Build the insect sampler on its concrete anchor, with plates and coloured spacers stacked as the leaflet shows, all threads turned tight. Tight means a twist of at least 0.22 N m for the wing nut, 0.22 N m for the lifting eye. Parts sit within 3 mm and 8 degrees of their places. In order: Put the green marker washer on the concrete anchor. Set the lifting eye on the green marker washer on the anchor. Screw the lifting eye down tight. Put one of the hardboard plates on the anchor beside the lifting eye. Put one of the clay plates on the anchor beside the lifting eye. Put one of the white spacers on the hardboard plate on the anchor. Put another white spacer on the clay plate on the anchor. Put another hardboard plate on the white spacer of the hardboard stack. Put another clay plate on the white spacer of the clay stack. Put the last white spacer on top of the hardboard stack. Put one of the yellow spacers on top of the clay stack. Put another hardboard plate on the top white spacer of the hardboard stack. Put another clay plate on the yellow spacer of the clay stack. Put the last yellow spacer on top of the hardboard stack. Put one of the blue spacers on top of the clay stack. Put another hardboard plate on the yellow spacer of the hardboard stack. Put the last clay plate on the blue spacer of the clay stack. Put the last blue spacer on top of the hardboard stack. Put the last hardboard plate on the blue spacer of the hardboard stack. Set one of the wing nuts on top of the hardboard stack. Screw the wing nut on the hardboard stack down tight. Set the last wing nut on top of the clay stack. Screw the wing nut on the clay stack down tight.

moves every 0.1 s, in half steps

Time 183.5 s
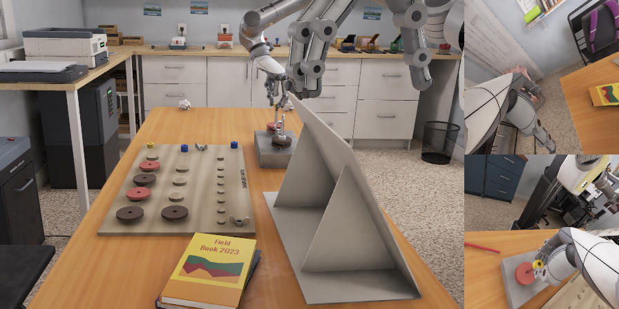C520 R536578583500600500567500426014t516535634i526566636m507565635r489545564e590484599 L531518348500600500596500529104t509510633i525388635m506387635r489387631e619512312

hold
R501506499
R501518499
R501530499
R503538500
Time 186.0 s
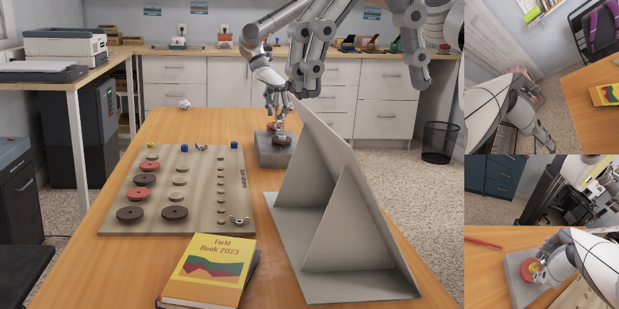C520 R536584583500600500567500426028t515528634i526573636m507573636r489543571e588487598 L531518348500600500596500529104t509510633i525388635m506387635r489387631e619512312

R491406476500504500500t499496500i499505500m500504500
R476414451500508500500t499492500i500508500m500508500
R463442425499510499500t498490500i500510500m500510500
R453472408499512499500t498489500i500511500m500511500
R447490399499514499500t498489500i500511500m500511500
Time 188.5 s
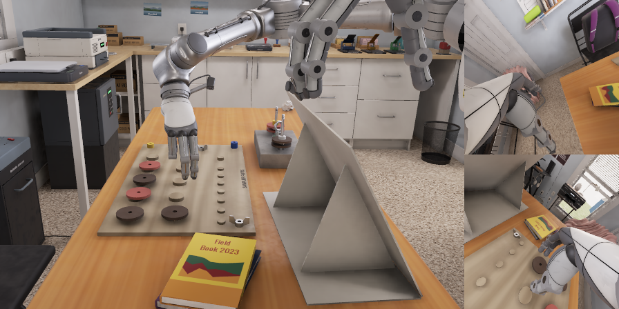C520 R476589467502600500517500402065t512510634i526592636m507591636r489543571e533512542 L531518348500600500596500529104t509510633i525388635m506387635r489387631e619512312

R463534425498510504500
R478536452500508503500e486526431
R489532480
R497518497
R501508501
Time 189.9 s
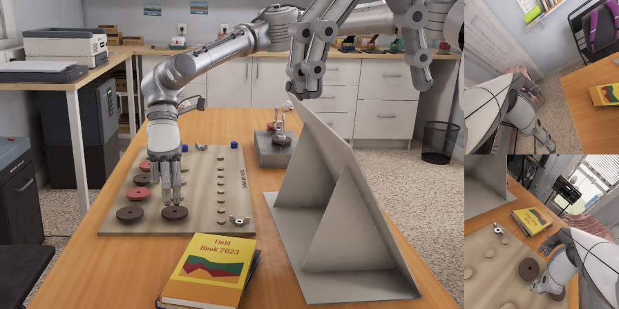C520 R470597456500600500512500401065t512510634i526592636m507592636r489543571e531518529 L531518348500600500596500529104t509510633i525388635m506387635r489387631e620512312

hold
hold
R506514500
R509532498
R509540498
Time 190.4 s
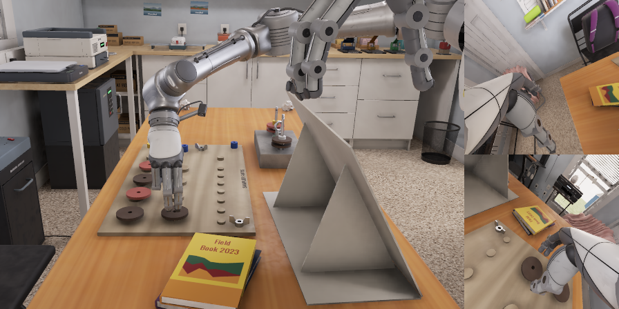C520 R471602456500600500512500401065t512510634i526592636m507592636r489543571e531520529 L531518348500600500596500529104t509510633i525388635m506387635r489387631e620512312

R507536499
R506530500
R504524502
R503514500
hold
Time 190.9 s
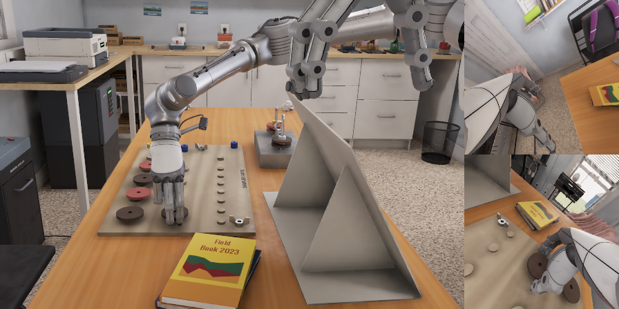C520 R471608455500600500512500401065t512510634i526592636m507592636r489543571e531525527 L531518348500600500596500529104t509510633i525388635m506387635r489387631e620512312

hold
Rt501503500m500498500
Rt501507500i500497500m500494500
R503498503t502510500i500493500m500491500
Rt502511500i500490500m500490500
Rt500501500i500489500m500499500
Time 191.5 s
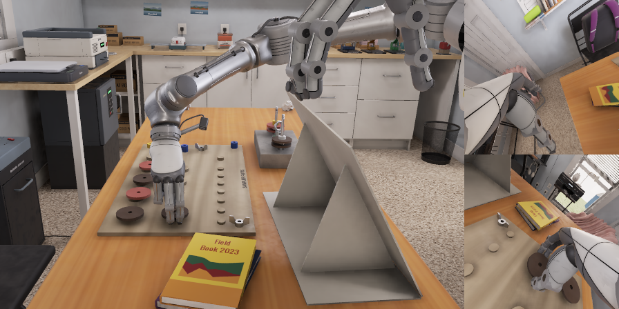C520 R472608455500600500512500401052t513517634i526585636m507585636r489543571e531525527 L531518348500600500596500529104t509510633i525388635m506387635r489387631e620512312

Rt500501499i500499499m500498499
Rt501508499i499499499m500496498r500500499
Rt501516498i499498499m500494498r500500497
Rt501516498i499495499m499493498
Rt501515497i500493499m499491498r500500497
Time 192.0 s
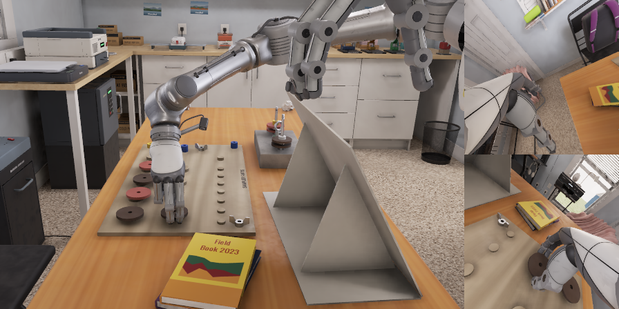C520 R471608456500600500512500401051t513518634i525585635m507585635r489543568e531525527 L531518348500600500596500529104t509510633i525388635m506387635r489387631e620512312

Rt501514498r500500497
Rt501514498r500500497
Rt501514498r500500497
R501496501t501514498r500501497
R501486501t501514498r500501497
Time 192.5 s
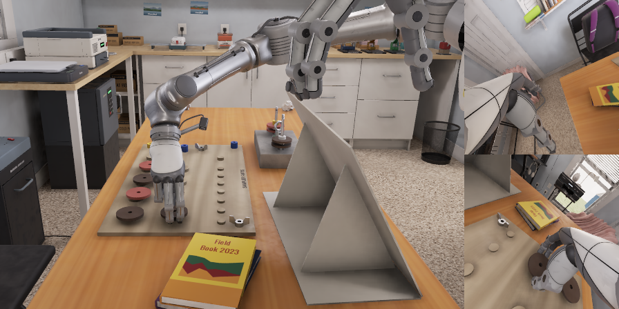C520 R471608456500600500512500401050t513518634i526584635m506585635r489544563e531525527 L531518348500600500596500529104t509510633i525388635m506387635r489387631e620512312

R503472500t501515498
R506452503t501515498i499494500r500501498e495468507
R509438510t500514498
R526434534500498500500t500514498m501491498r500501499
R546442558500494500500t500514498r499502499
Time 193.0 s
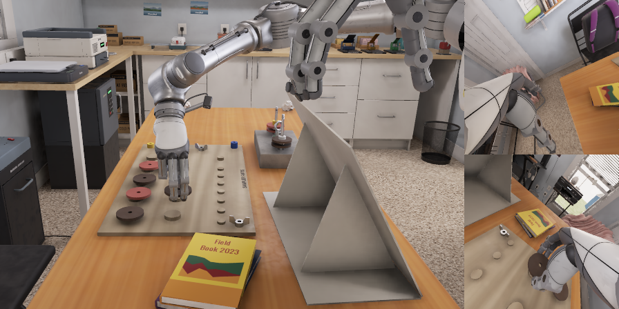C520 R475595460499600500513500401050t513518634i526584636m507585635r489545561e532516534 L531519348500600500596500529104t509510633i525388635m506387635r489387631e620512312

R556448576500492500500t500515498
R560452580499492499500t500515498e532460588 Le496502501
R562454579500494497500t500515498e533460583
R561454577500494497500t500515498e538464577
R561452577500492497500t500515498e542466572
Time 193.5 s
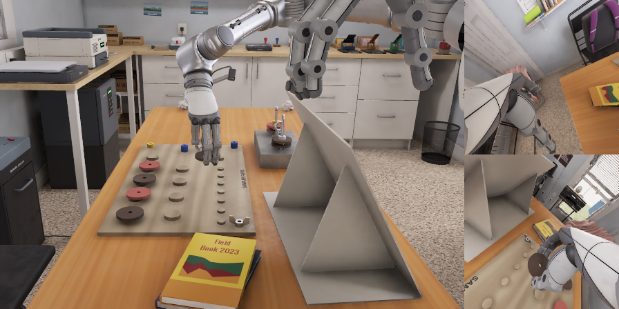C520 R490583480499600500519500402050t513518634i526584636m507585635r488547560e541505559 L531518348500600500596500529104t509510633i525388635m506387635r489387631e620512312

R562454579500492497500t500515498e548464570
R562456579500492497500t500515498e550468566
R562458579500492497500t500515498e556466563
R563462580500492497500t500515498
R565466582500492497500t500515498
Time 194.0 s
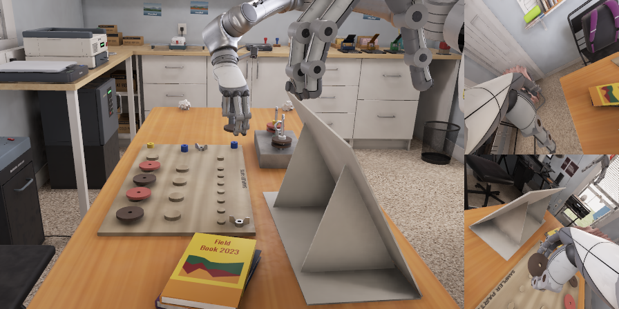C520 R506573500499600500526500403050t513518634i526584636m507585635r488547560e556495578 L531518348500600500596500529104t509510633i525388635m506387635r489387631e619512312

R565470585500492497500t500515498
R565472585501492499500t501515498
R566478583501492499500t501515498
R566482583500492497500t501515498
R566488586500492497500t501515498
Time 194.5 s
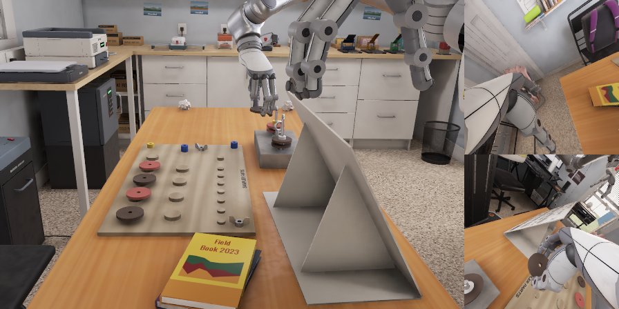C520 R522567522499600500532500405050t513518634i526584636m507585635r488547560e575487592 L531518348500600500596500529104t509510633i525388635m506387635r489387631e619512312

R565492585500492497500t501515498i498494499m500491499
R561494577500494497500t501515498
R555498569501494499500t501515498
R540500553501494499500t501515498
R527500532t501515498
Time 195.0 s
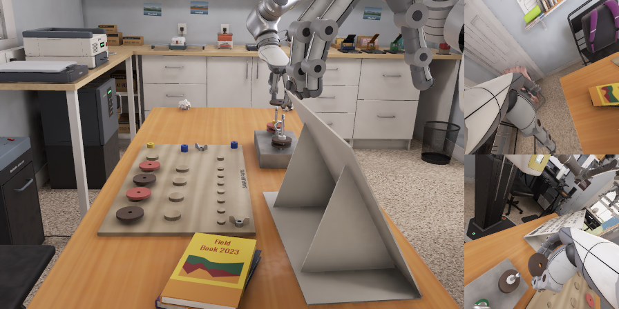C520 R535566540499600500537500407050t513518634i525584635m507585636r488547560e592481598 L531518348500600500596500529104t509510633i525388635m506387635r489387631e619512312

R512498516t501515498
Rt501515498
Rt500515498
Rt500515498
Rt500515498
Rt500515498
Rt500515498
Rt500515498
Rt500515498
Rt500515498
Rt500515498
Rt500515498
Rt500515498
R503500497t500515498
Rt500515498i500494499
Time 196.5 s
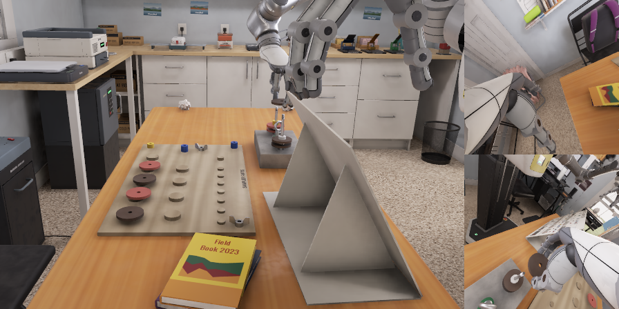C520 R536566541500600500537500407050t513518634i525584635m507585636r488547560e593480599 L531518348500600500596500529104t509510633i525388635m506387635r489387631e619512312

Rt500515498
Rt500515498
Rt500515498
R505502506t500515498
R509510516t500515498
